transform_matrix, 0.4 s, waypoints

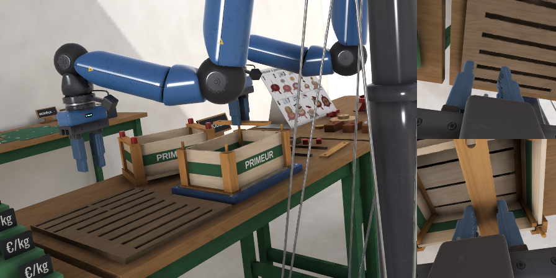R 393 -89 164, 0 -1 -100, 1 -100 1, 29. L 407 411 167, 0 0 -100, 2 -100 0, 34. Base. Camera -489 938 383, 69 -70 -19, -72 -68 -13
right matrix: 1.000 0.012 0.002 0.393 0.012 -1.000 -0.008 -0.089 0.002 0.008 -1.000 0.164; gripper: 0.029
left matrix: 1.000 0.016 -0.002 0.407 0.016 -1.000 0.000 0.411 -0.002 0.000 -1.000 0.167; gripper: 0.034
base: 0.000 0.000 0.000

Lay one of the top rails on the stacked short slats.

right matrix: 1.000 0.012 0.001 0.392 0.012 -1.000 0.000 0.032 0.001 0.000 -1.000 0.164; gripper: 0.000
left matrix: 1.000 0.016 0.000 0.407 0.016 -1.000 -0.001 0.411 0.000 0.001 -1.000 0.167
